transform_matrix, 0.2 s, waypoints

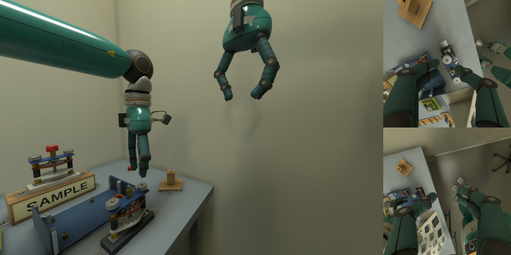R 423 -206 322, 0 1 -100, -83 -55 0, 39, tips 0 -29 146, 12 28 146, -12 28 147. L 526 4 146, 2 0 -100, -96 -27 -2, 28, tips 0 23 145, 12 -22 147, -12 -23 146. Base. Camera 196 -27 277, 95 -29 -11, -29 -96 0
right matrix: 0.554 -0.832 -0.001 0.423 -0.832 -0.554 0.010 -0.206 -0.008 -0.005 -1.000 0.322; gripper: 0.039; thumb: 0.000 -0.029 0.146; index: 0.012 0.028 0.146; middle: -0.012 0.028 0.147
left matrix: 0.272 -0.962 0.022 0.526 -0.962 -0.272 0.005 0.004 0.001 -0.022 -1.000 0.146; gripper: 0.028; thumb: 0.000 0.023 0.145; index: 0.012 -0.022 0.147; middle: -0.012 -0.023 0.146
base: 0.000 0.000 0.000

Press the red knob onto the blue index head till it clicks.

right middle: -0.012 0.027 0.147
left matrix: 0.314 -0.949 0.013 0.526 -0.949 -0.314 0.008 0.004 -0.004 -0.015 -1.000 0.181; gripper: 0.029
